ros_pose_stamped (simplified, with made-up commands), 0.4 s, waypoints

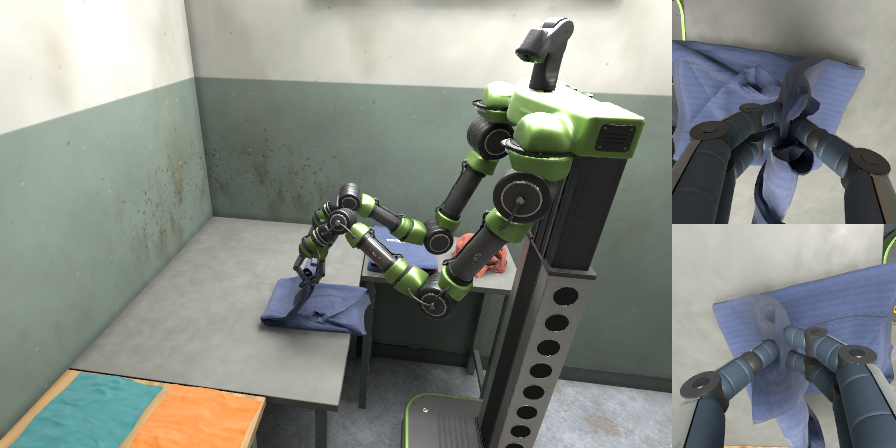R 608 -143 1005, 14 0 -99, -98 12 -14, 2, tips 0 -13 146, 12 7 146, -12 6 146. L 607 52 1004, 14 0 -99, 98 12 14, 2, tips 0 13 145, 12 -7 146, -12 -5 146. Base. Camera 366 1113 1760, 13 -88 -46, -99 -16 2
right_pose: {position: {x: 0.6079, y: -0.1426, z: 1.0049}, orientation: {x: -0.661, y: 0.747, z: -0.046, w: 0.053}}
right_gripper: {position: 0.0020}
right_thumb: {thumb_x: 0.0000, thumb_y: -0.0129, thumb_z: 0.1455}
right_index: {index_x: 0.0115, index_y: 0.0066, index_z: 0.1462}
right_middle: {middle_x: -0.0115, middle_y: 0.0058, middle_z: 0.1465}
left_pose: {position: {x: 0.6069, y: 0.0515, z: 1.0043}, orientation: {x: 0.662, y: 0.746, z: 0.046, w: 0.052}}
left_gripper: {position: 0.0024}
left_thumb: {thumb_x: 0.0000, thumb_y: 0.0133, thumb_z: 0.1447}
left_index: {index_x: 0.0115, index_y: -0.0071, index_z: 0.1460}
left_middle: {middle_x: -0.0115, middle_y: -0.0053, middle_z: 0.1461}
base: {forward: 0.0000, left: 0.0000, turn_left: 0.000}

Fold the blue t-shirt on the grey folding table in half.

right_pose: {position: {x: 0.6107, y: -0.1427, z: 1.0033}, orientation: {x: -0.661, y: 0.747, z: -0.045, w: 0.053}}
right_gripper: {position: 0.0000}
right_thumb: {thumb_x: 0.0000, thumb_y: 0.0183, thumb_z: 0.1262}
right_index: {index_x: 0.0115, index_y: -0.0173, index_z: 0.1329}
right_middle: {middle_x: -0.0115, middle_y: -0.0182, middle_z: 0.1335}
left_pose: {position: {x: 0.6096, y: 0.0515, z: 1.0027}, orientation: {x: 0.662, y: 0.746, z: 0.046, w: 0.052}}
left_gripper: {position: 0.0000}
left_thumb: {thumb_x: 0.0000, thumb_y: -0.0169, thumb_z: 0.1269}
left_index: {index_x: 0.0115, index_y: 0.0168, index_z: 0.1329}
left_middle: {middle_x: -0.0115, middle_y: 0.0179, middle_z: 0.1330}
base: {forward: -0.0086, left: 0.0000, turn_left: 0.000}
